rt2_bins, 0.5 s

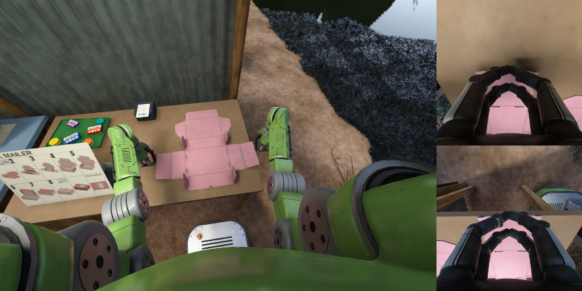R 508 -299 71, 0 10 -99, -100 -1 0, 0, tips 18 -5 146, 18 4 146, -18 5 146, -18 -5 146. L 505 297 70, 1 -9 -100, 100 0 0, 0, tips 18 5 146, 18 -4 146, -18 -5 146, -18 5 146. Base. Camera 101 -9 820, 52 -7 -85, -14 -99 0

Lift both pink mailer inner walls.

0 129 116 89 120 127 128 255 128 128 128 128 128 128 128 128 128 128 128 128 128 140 89 134 128 127 255 128 128 128 128 128 128 128 128 128 128 128 128 128 128 128
